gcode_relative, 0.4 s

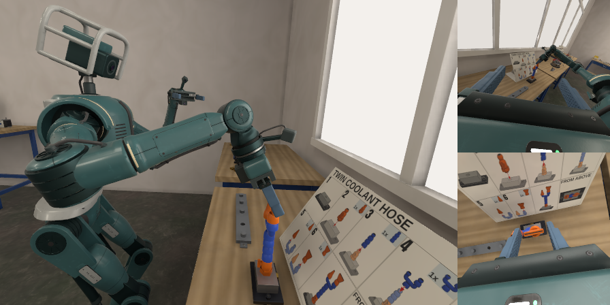R 510 -533 238, 44 -14 -89, -30 -95 1, 52. L 409 130 461, 30 -95 -7, -95 -30 4, 110. Base. Camera 285 -912 455, 28 93 -24, 96 -28 3

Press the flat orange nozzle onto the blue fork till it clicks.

T1 G91 G1 X-13.9 Y4.6 Z37.5 A0.0 B0.0 C0.0 S69.8
